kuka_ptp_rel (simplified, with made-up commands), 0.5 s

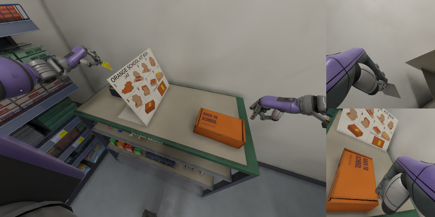R joints 73 56 -53 84 103 -62 -46, 538 -238 1027, 8 15 -99, 48 86 17, 0, tips 21 44 80, 17 47 124, 6 43 75, -10 40 66. L joints 19 93 -21 80 42 29 51, 538 530 1157, 78 -16 -60, -59 12 -80, 0, tips 15 -42 123, 22 -50 125, 4 -49 124, -12 -47 122. Torso joints 498. Base. Head 20 46. Camera 123 27 1392, 65 24 -72, 34 -94 0

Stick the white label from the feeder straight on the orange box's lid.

R: PTP_REL {A1 2.99, A2 -6.40, A3 -2.13, A4 -4.22, A5 -2.02, A6 -5.07, A7 -2.84}
L: PTP_REL {A1 4.59, A2 10.14, A3 -2.41, A4 8.79, A5 8.37, A6 -6.70, A7 0.28}
